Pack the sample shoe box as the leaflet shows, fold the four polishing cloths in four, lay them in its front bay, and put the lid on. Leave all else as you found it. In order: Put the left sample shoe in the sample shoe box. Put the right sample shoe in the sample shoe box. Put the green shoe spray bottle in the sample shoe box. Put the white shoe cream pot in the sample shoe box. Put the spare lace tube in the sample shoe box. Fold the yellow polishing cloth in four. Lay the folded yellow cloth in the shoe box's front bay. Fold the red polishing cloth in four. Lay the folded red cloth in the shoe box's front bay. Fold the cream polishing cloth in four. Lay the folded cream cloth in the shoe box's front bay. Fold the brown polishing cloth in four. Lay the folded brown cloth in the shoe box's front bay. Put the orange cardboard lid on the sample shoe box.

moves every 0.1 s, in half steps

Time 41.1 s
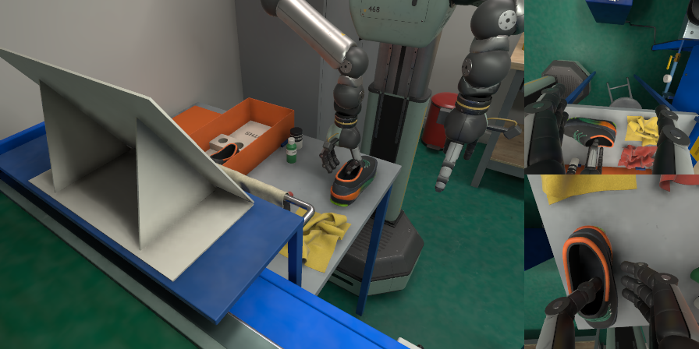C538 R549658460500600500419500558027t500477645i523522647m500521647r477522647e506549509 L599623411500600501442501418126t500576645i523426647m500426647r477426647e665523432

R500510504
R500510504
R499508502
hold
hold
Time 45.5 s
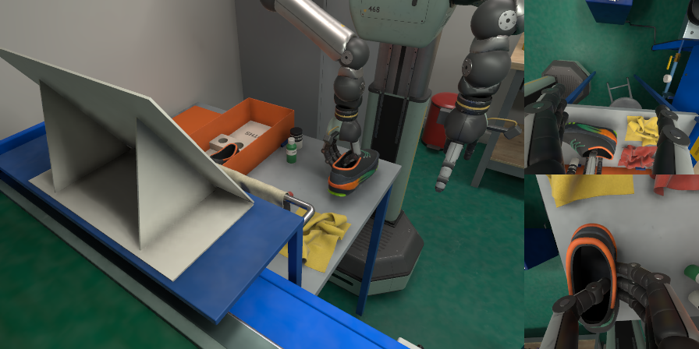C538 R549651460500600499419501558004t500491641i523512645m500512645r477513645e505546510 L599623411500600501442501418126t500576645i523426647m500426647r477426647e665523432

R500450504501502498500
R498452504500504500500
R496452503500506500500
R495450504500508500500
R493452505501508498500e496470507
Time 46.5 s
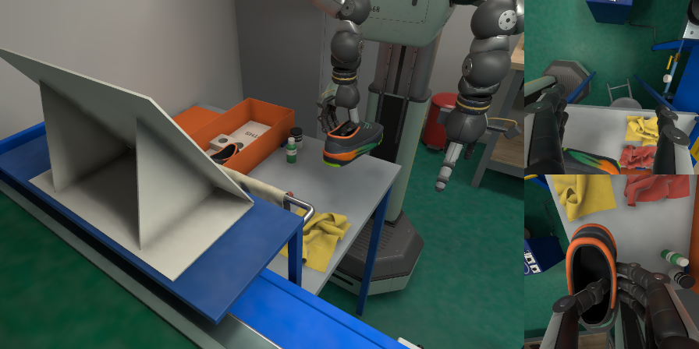C538 R545627461500600500426500568004t500491641i523512645m500512645r477513645e502527515 L599623411500600501442501418126t500576645i523426647m500426647r477426647e665523432

R488470505500504500500
R493478505
R496486503500502500500
hold
R500498504
hold
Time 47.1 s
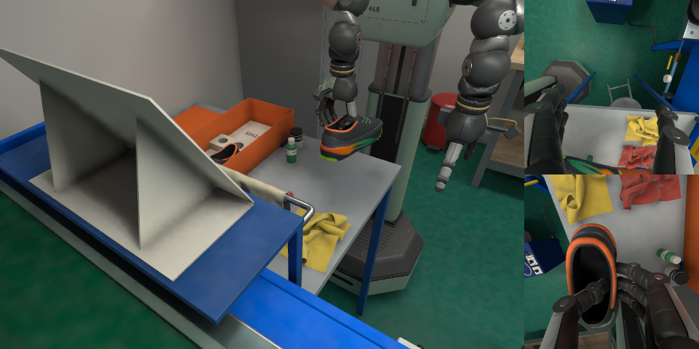C538 R544623461500600500428500569004t500491641i523512645m500512645r477513645e501525517 L599623411500600501442501418126t500576645i523426647m500426647r477426647e665523432

hold
hold
R495496506499506497500t500522487m500484493r500484493
R487496507499512497500e496490507
R477494509500518500500e497482510
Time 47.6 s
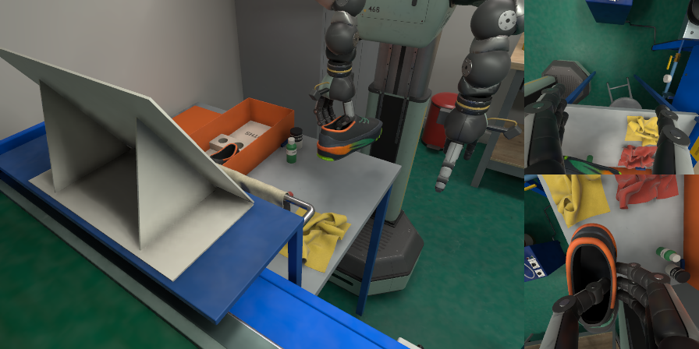C538 R542623461501600500432501573004t500491641i523511645m500512645r477513645e500524518 L599623411500600501442501418126t500576645i523426647m500426647r477426647e665523432

R474494511500524500500e492488511
R468494513500530500500
R465494515498532499500
R462494516499532497500
R462494516501534498500
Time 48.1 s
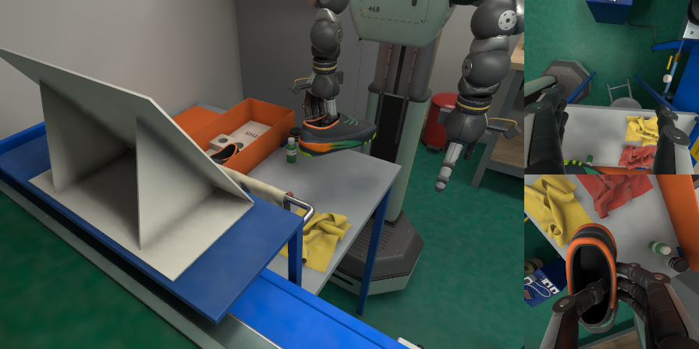C538 R532622464501600500456501590004t500491641i523511645m500512645r477512645e495523523 L599623411500600501442501418126t500576645i523426647m500426647r477426647e665523432

R463494515500534500500
R466494514500532500500
R466494514500532500500e486494518
R463494515500534500500e490484520
R463494515500532500500e487490520
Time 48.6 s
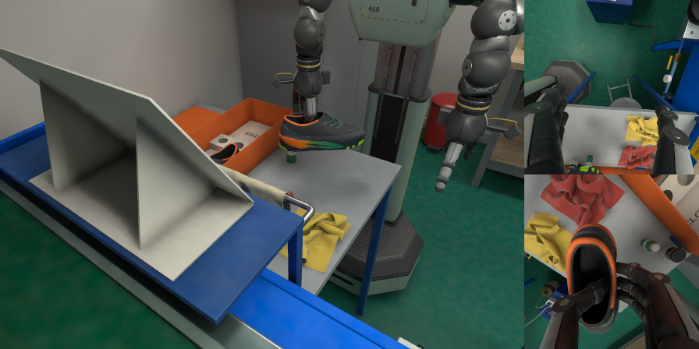C538 R522621467500600500486500599004t500490641i523511645m500512645r477512645e490522529 L599623411500600501442501418126t500576645i523426647m500426647r477426647e665523432

R463496515498532499500e483500520
R462496516498534499500
R462496516500534500500
R463496515500532500500
R464496513498532499500
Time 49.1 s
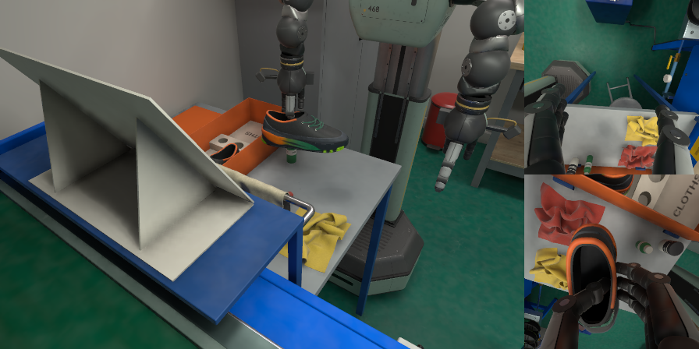C538 R512621471500600500517500598004t500491641i523511645m500512645r477512645e485522535 L599623411500600501442501418126t500576645i523426647m500426647r477426647e665523432

R463496515498532499500
R463496515500534500500
R465498515500534500500
R465498515500532500500e492496516
R463498515500532500500e497484514
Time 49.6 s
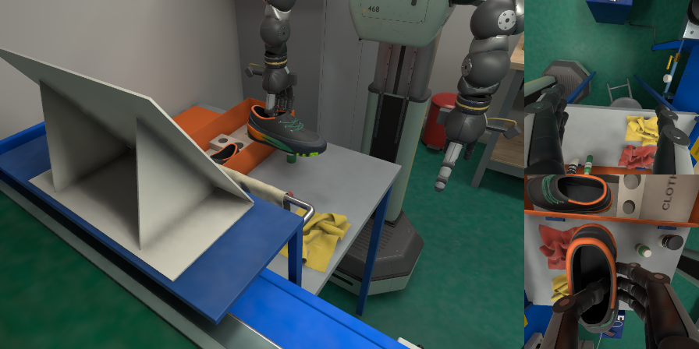C538 R502621474500600500547500588004t500491641i523511645m500512645r477512645e481523541 L599623411500600501442501418126t500576645i523426647m500426647r477426647e665523432

R464496513498532499500t500522489e494492515
R465496515498534499500e489506517
R465498515498534499500e490508515
R465498515500532500500
R465498515500532500500
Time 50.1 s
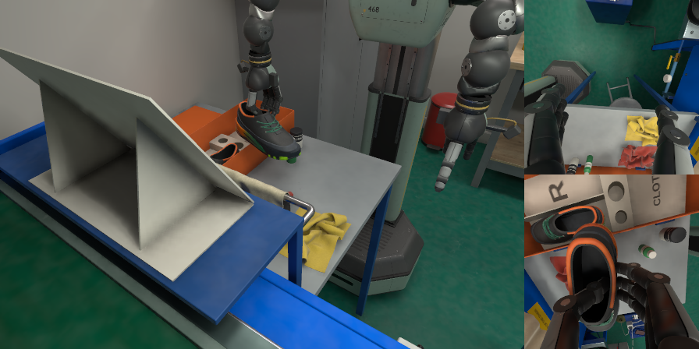C538 R492621477500600500573500569004t500490642i523511645m500512645r477512645e478523546 L599623411500600501442501418126t500576645i523426647m500426647r477426647e665523432

R465498515500532500500
R467498516497532501500
R467500516497534501500t500523487i500487495
R465500515500534500500
R463500515500532500500
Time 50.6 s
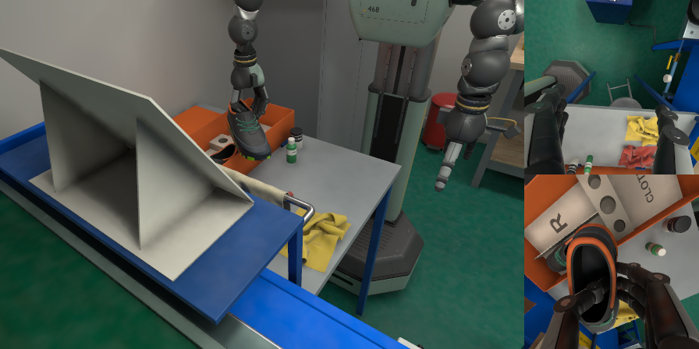C538 R482621481500600500590500543004t500490642i523512645m500512645r477512645e475525551 L599623411500600501442501418126t500576645i523426647m500426647r477426647e665523432

R465500515500532500500
R465500515499534502500
R465498515499534502500
R463500515498532499500
R463500515498532499500
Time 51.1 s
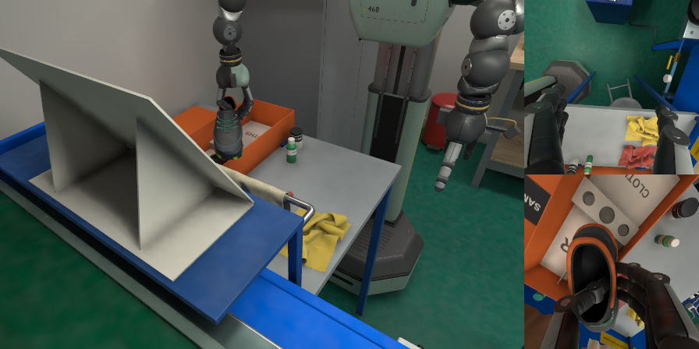C538 R472622484500600500599500513004t500490642i523512645m500512645r477512645e473528556 L599623411500600501442501418126t500576645i523426647m500426647r477426647e665523432

R460502515500534500500
R461502514499532502500e499500502
R462500512499532502500e502492501
R460500511499534502500e502496496
R458504512498534499500e500504496
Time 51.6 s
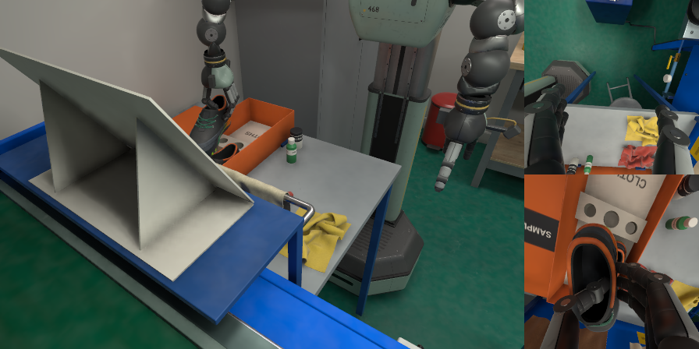C538 R461623487499600500598501481004t500490642i523512645m500512645r477512645e472528558 L599623411500600501442501418126t500576645i523426647m500426647r477426647e665523432

R456508511496532498500e497510501
R454512510496532500500
R454516510497532501500
R456516506497530501500
R462514503497526501500
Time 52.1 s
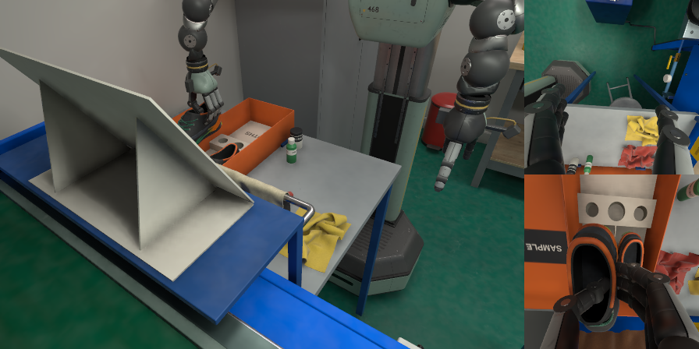C538 R448628489500600498588499453004t500490642i523512645m500512645r477512645e471532558 L599623411500600501442501418126t500576645i523426647m500426647r477426647e665523432

R470512502497520501500
R480506503497514501500
R491502504499508502500
R498498504
hold
hold
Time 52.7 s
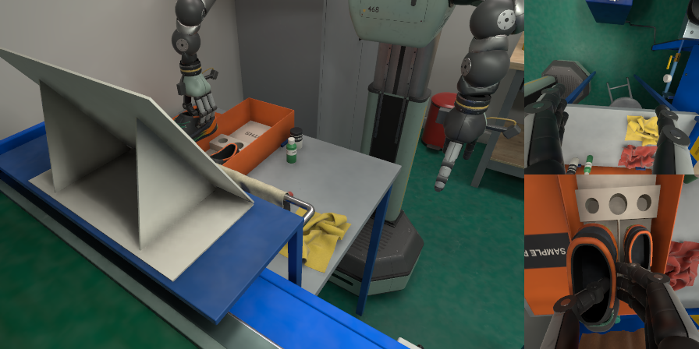C538 R444630490500600497583499445004t500490642i523512645m500512645r477512645e471534558 L599623411500600501442501418126t500576645i523426647m500426647r477426647e665523432

hold
hold
R504496500
hold
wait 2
R504502502
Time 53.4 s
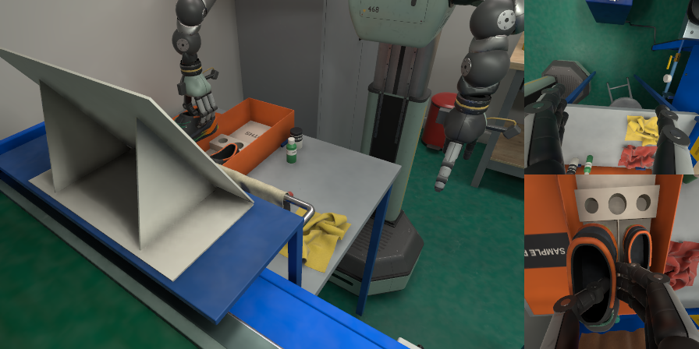C538 R444630489500600497583499445004t500490642i523512645m500512645r477512645e471534558 L599623411500600501442501418126t500576645i523426647m500426647r477426647e665523432

R502510501
R501518503
R501522503
R501526503498500499500
R502528501
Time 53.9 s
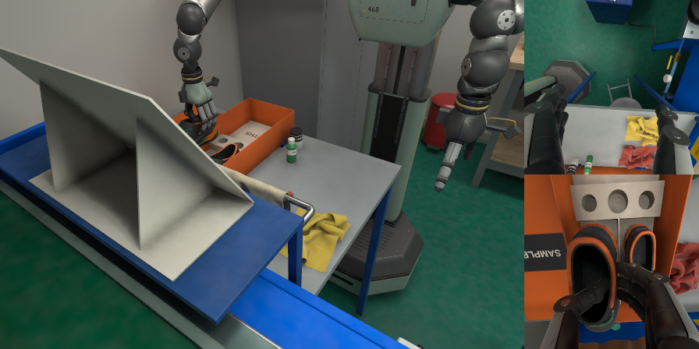C538 R444636489501600497583498445004t500490642i523512645m500512645r477512645e471537557 L599623411500600501442501418126t500576645i523426647m500426647r477426647e665523432

R501530503
R502530501
R502530501
R504530502
R502528501
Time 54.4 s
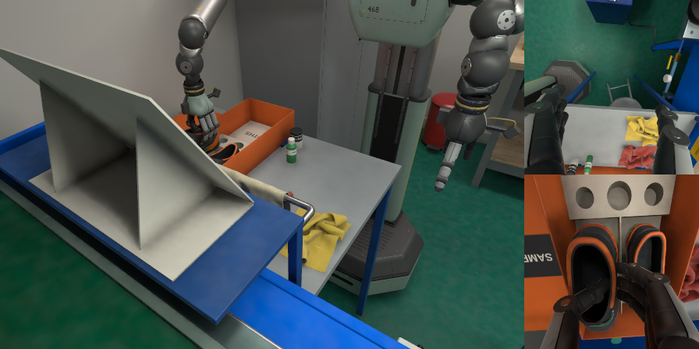C538 R444646489501600497583498445004t500490642i523512645m500512645r477512645e471543555 L599623411500600501442501418126t500576645i523426647m500426647r477426647e665523432

R501524503500502500500r500484492
R501518503
R504512502
hold
hold
hold
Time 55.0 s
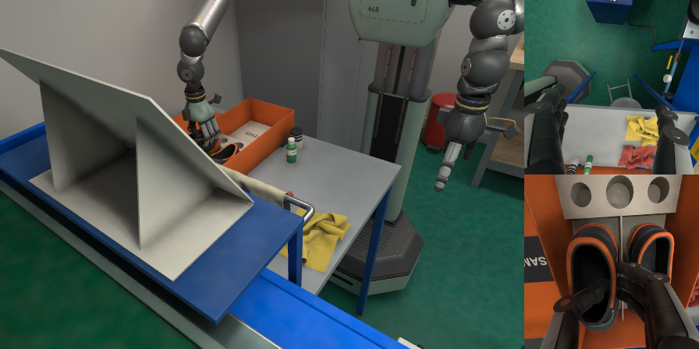C538 R444650489501600497583497444004t500490642i523512645m500512645r477512645e471546554 L599623411500600501442501418126t500576645i523426647m500426647r477426647e665523432

R501498503
R501500503
R501502503
R502506501
R504508502
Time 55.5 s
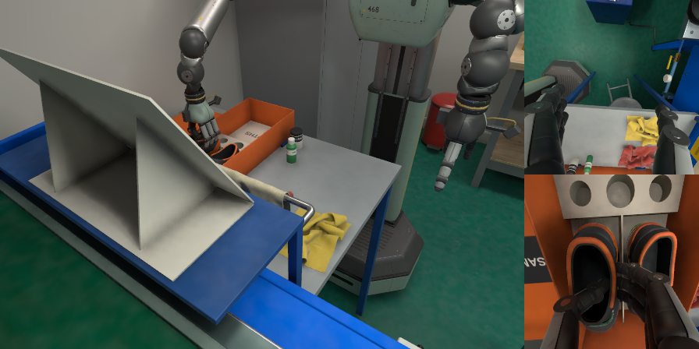C538 R444651489501600497583497444004t500490642i523512645m500512645r477512645e471546554 L599623411500600501442501418126t500576645i523426647m500426647r477426647e665523432

R503508504e506502489
R501508503
R502506501
R501508503
R500508500
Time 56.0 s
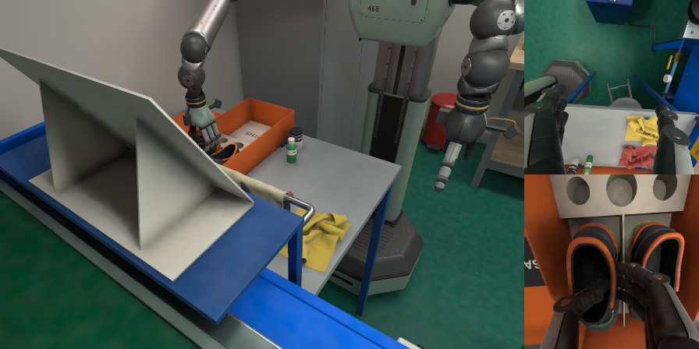C538 R444654489501600497583498444004t500490642i523512645m500512645r477512645e471547553 L599623411500600501442501418126t500576645i523426647m500426647r477426647e665523432

R502508501
R503508504
R503508504499498502500
R501508503
R501508503
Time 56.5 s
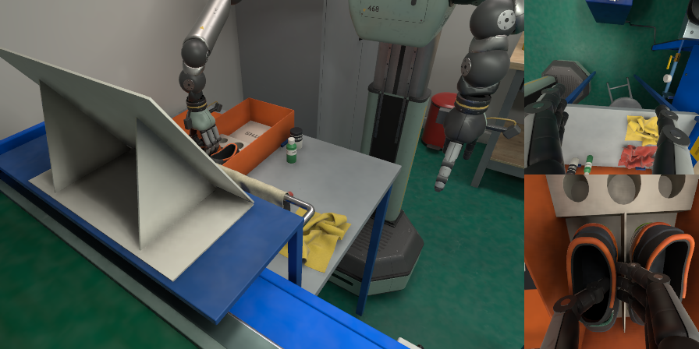C538 R444658489501600497583498445004t500490642i523512645m500512645r477512645e471549552 L599623411500600501442501418126t500576645i523426647m500426647r477426647e665523432

R502508501
R502508501
R502508501
R501506503
R503496504
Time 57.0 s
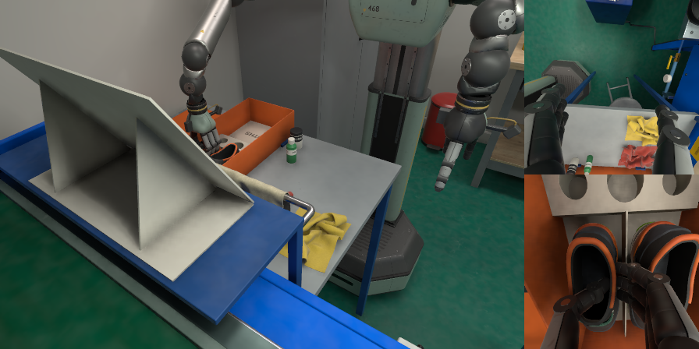C538 R444660489501600497583498445004t500490642i523512645m500512645r477512645e472551552 L599623411500600501442501418126t500576645i523426647m500426647r477426647e665523432

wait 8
Rt500521488i500489495m500485493
Rt500519489i500490496m500486494r500486493
Rt500514493i500493498m500490496r500489495
R502498501t500509496i500496499m500493497r500492496
Rt500504498i500498499m500497498r500496498
Rt500501500i500499500m500499500r500499500
Rt500500499i500500499m500501500r500501500
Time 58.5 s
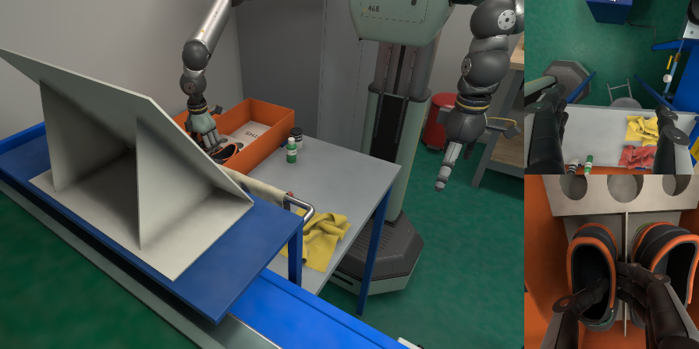C538 R444660489500600497583498445008t500488643i523513646m500514646r477514645e472551552 L599623411500600501442501418126t500576645i523426647m500426647r477426647e665523432

Rt500501500m500499500r500499500
Rt500501500m500500499r500500499
Rt500500499i500501500m500501500r500501500
Rt500498500i500503501m500503500r500503500
Rt500498499i500503500
Rt500498500i500502500m500501500r500501500
Rt500500499i500500499m500499500r500499500
Rt500495501i500502500m500502500r500502500
Rt500494502i500503501m500503501r500503501
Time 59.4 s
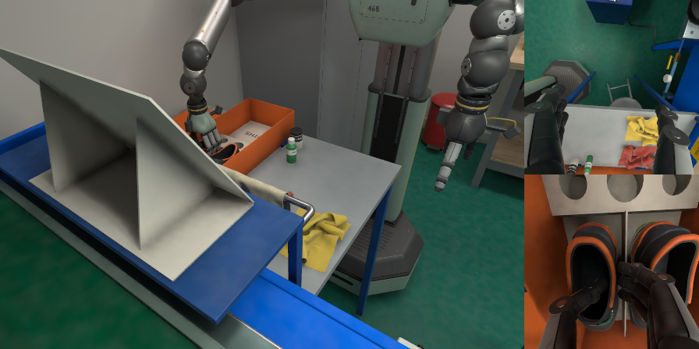C538 R444660489500600497583498445014t500485643i523516645m500517646r477517645e472551552 L599623411500600501442501418126t500576645i523426647m500426647r477426647e665523432

Rt500494502
Ri500502501r500502501
hold
Rm500501500
Rt500499500i500501500
R501488503
R500474504
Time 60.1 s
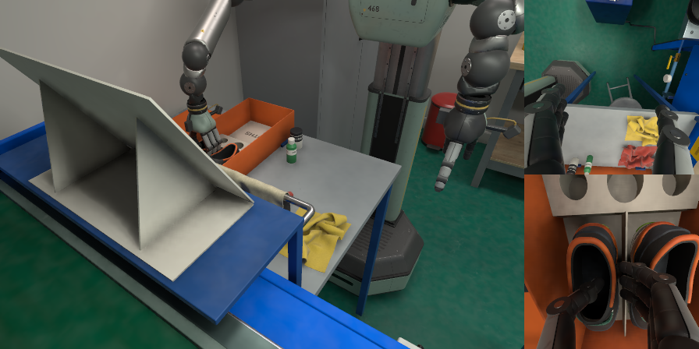C538 R444659489500600497583498445022t500480644i523519646m500519646r477519646e471550552 L599623411500600501442501418126t500576645i523426647m500426647r477426647e665523432

R500458504
R502446505t500498500i500501500m500501500r500502500
R507436504
R513432505503500499500m500501500
R530434507t500498500i500502500m500502500r500502500
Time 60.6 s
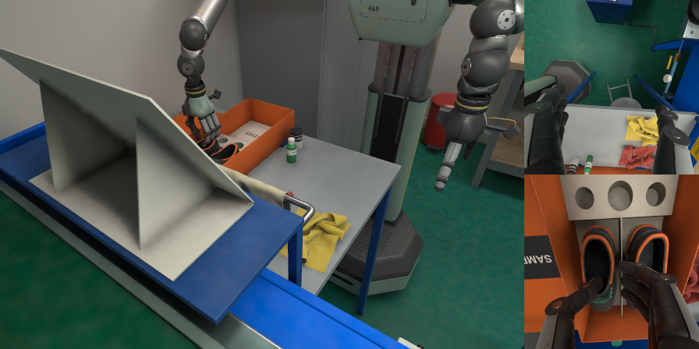C538 R444644490500600497583498445025t500478644i523520646m500520647r477520646e470542556 L599623411500600501442501418126t500576645i523426647m500426647r477426647e665523432

R549436510504500500500r500501500
R562446512t500497500i500503500m500503500r500502500
R564458511504500500500t500499500i500501500m500501500e501474512
R567474510t500497500i500503500m500503500r500503500e502480505
R569484511501502498500t500499500i500501500m500501500r500501500
